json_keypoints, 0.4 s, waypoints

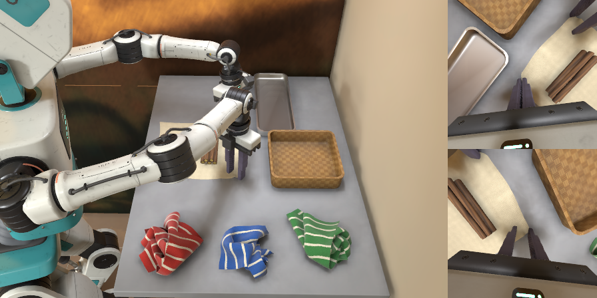R 570 -70 13, 0 0 -100, 51 -86 0, 31. L 646 120 15, 8 -15 -99, -89 -46 0, 2. Base. Camera 249 -898 938, 24 69 -68, 95 -32 0
{"right": {"points": [570.5, -69.6, 133.2, 557.3, -47.8, 13.2, 583.3, -91.6, 13.2]}, "left": {"points": [636.7, 138.5, 133.2, 636.3, 115.2, 15.0, 655.9, 125.4, 14.9]}, "base": [0.0, 0.0, 0.000]}

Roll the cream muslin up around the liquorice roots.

{"right": {"points": [570.4, -69.6, 131.2, 558.3, -50.1, 11.2, 582.1, -89.4, 11.3]}, "left": {"points": [637.0, 138.3, 131.2, 634.9, 114.0, 13.0, 657.3, 125.7, 12.9]}}
